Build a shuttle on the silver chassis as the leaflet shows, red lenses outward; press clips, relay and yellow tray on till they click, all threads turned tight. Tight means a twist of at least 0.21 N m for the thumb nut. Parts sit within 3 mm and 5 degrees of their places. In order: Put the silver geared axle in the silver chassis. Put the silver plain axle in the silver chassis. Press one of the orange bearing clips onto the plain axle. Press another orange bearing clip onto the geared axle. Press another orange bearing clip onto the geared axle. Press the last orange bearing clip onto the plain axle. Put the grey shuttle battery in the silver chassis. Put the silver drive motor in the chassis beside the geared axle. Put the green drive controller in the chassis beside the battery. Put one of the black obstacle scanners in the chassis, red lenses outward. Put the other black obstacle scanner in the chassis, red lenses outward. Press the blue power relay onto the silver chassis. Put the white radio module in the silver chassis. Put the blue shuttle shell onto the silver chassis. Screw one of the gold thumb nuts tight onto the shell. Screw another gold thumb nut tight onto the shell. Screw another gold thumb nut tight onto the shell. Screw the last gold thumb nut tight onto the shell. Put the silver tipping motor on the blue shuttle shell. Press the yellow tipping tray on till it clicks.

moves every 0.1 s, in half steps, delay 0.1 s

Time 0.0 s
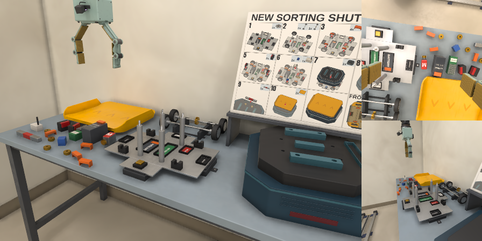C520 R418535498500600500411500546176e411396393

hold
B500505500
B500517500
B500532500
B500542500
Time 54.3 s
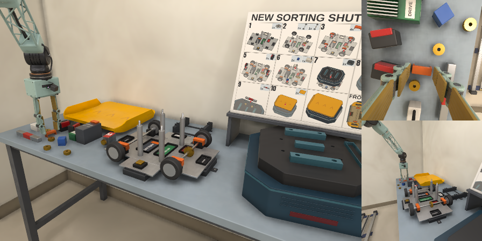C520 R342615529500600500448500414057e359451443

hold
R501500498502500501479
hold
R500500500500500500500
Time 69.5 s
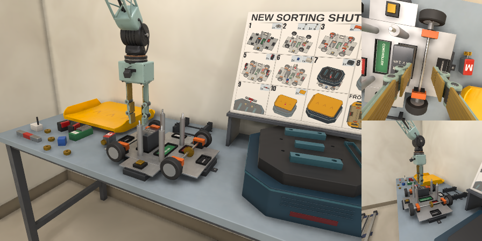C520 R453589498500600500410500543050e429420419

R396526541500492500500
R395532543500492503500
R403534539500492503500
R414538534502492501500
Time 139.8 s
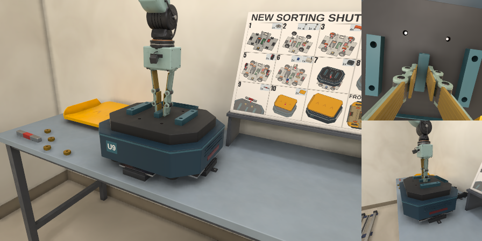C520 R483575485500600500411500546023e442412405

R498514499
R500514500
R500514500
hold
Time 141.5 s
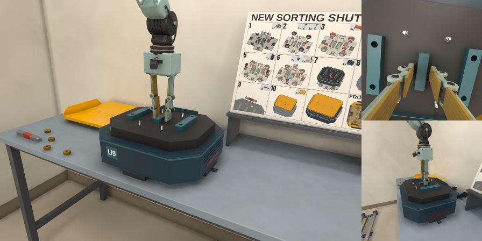C520 R482578484500600500411500546040e442413407

R437458499500478500500
R406466497500464500500
R385478498500456500500
R377490500497452500500
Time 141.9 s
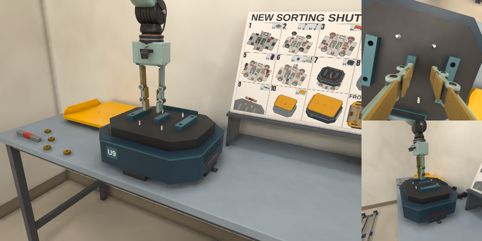C520 R470569484500600501405500531045e434406403

R377498500497452500500
R378506498498452503500
R376514497498450503500
R378518498498450503500
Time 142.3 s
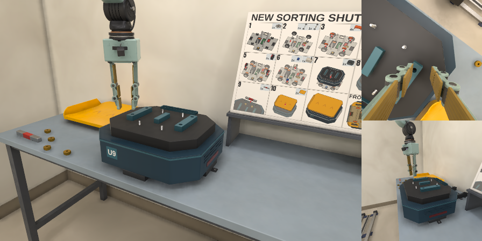C520 R444568484501600501400502496045e418401403

R377526500499452504500
R381532498499452504500
R382542499500452503500
R385550498500452503500
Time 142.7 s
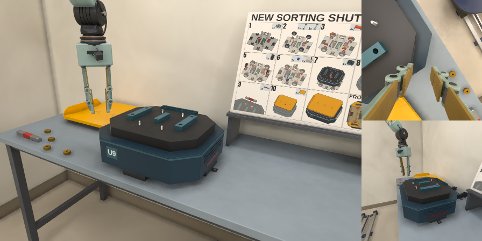C520 R418573483501600500408501461045e404400406

R392560499499452504500
R400570499499452504500
R410584499499452504500
R424596499500452503500
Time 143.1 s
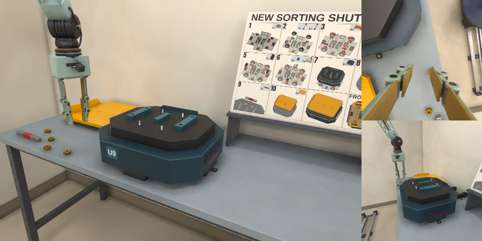C520 R395586482501600500428501431045e391406413

R448598500500458503500
R468588499502470504500
R487562501502482504500
R497536500
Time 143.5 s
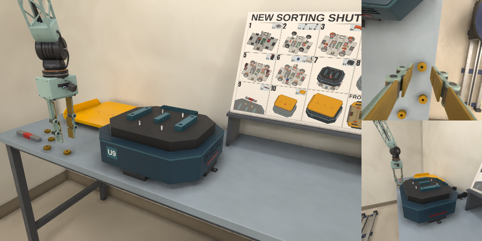C520 R383605482501600499452500412045e383418424

R500516500
hold
hold
hold
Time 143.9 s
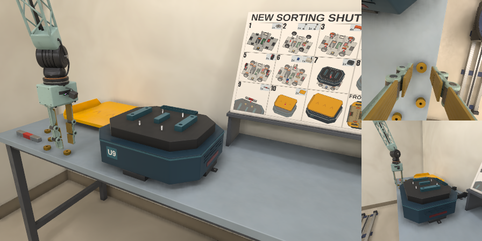C520 R382610482500600500454500411045e384421427

R502524501
R502546501
R500552503
R500534500
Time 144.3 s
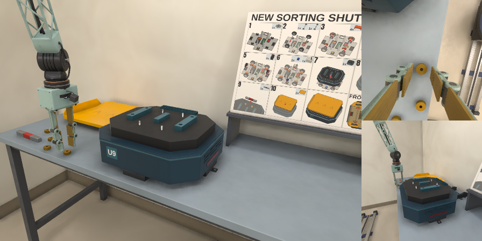C520 R383615482500600500454500411045e384425430

R500518500
hold
hold
R498500499500500500471
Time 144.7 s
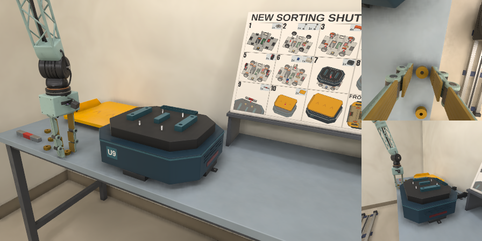C520 R383620482500600500454500411045e384428432

R498500499
hold
hold
hold
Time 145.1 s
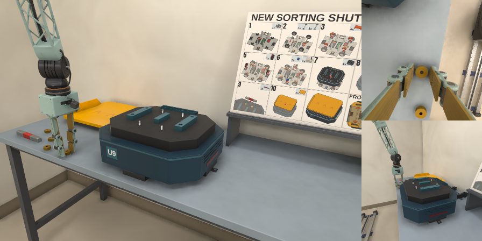C520 R382619482500600500454500411033e384428432

hold
hold
hold
R502482501
R503458500500498500500
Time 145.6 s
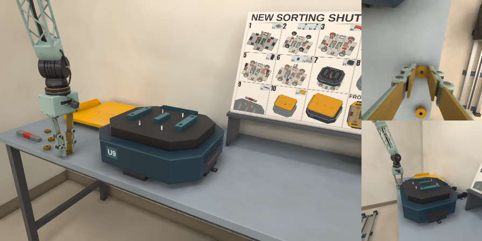C520 R382620482500600500454500411028e384428432

R514428498500484500500
R531410495500470500500
R553402491497458500500
R571404490497452500500
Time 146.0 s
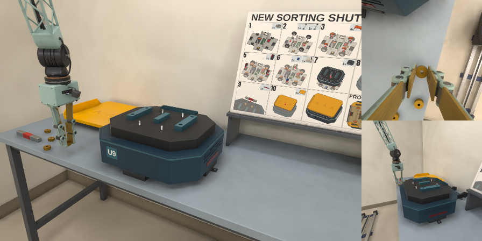C520 R385606482500600501465501406028e386418424

R587414489497450500500
R595422487498450499500
R603430488498448499500
R607436486498448496500
